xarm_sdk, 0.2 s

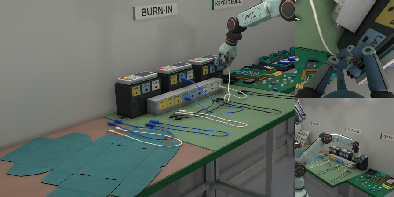R 651 -124 899, 37 0 -93, 93 0 37, 21, tips 0 27 100, 9 -11 123, -8 -11 123. Base. Camera -528 1545 1338, 69 -67 -27, -70 -71 -6
arm.set_servo_cartesian([650.6, -123.9, 899.0, 158.2, 0.1, 90.1])
arm.set_gripper_position(126)
arm.move_thumb(0.0, 27.1, 100.0)
arm.move_index(9.1, -11.2, 123.4)
arm.move_middle(-8.4, -11.3, 123.3)
base.move(0.0, 0.0, 0.0)

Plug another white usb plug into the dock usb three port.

arm.set_servo_cartesian([655.7, -123.1, 898.0, 158.3, 0.1, 90.0])
arm.set_gripper_position(20)
arm.move_thumb(0.0, 24.1, 101.2)
arm.move_index(4.5, -2.1, 125.3)
arm.move_middle(-4.6, -3.1, 125.7)
base.move(-0.1, 0.0, 0.0)
